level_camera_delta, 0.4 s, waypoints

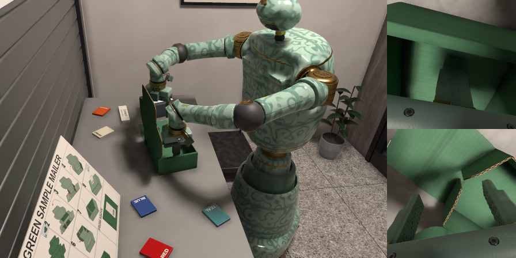R -122 671 1183, 0 100 1, 95 0 -30, 75. L -35 756 985, -2 100 6, -93 1 -36, 0. Base. Camera 790, 2 53 85, 100 -5 0

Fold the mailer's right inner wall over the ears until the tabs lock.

R498497504500511500500 L501500500500500500500 B500500500
